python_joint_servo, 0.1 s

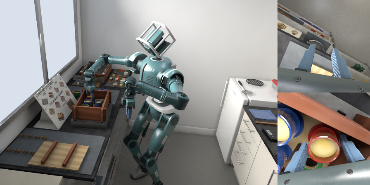R joints 79 60 -87 104 -97 85 40, 448 -296 921, 0 0 -100, 6 -100 0, 65. L joints 96 59 -78 101 96 -106 21, 448 302 1087, 0 0 -100, 37 93 0, 34. Torso joints 416. Base. Camera 1108 1329 1838, -52 -73 -44, -83 55 6
right.servo_j([1.374, 1.049, -1.516, 1.808, -1.689, 1.483, 0.701])
right.gripper.move(0.065)
left.servo_j([1.670, 1.032, -1.369, 1.765, 1.681, -1.843, 0.373])
left.gripper.move(0.034)
torso.move(0.416)
base.move(0.000, 0.000, 0.000)

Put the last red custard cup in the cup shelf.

right.servo_j([1.384, 1.051, -1.511, 1.812, -1.681, 1.495, 0.702])
right.gripper.move(0.071)
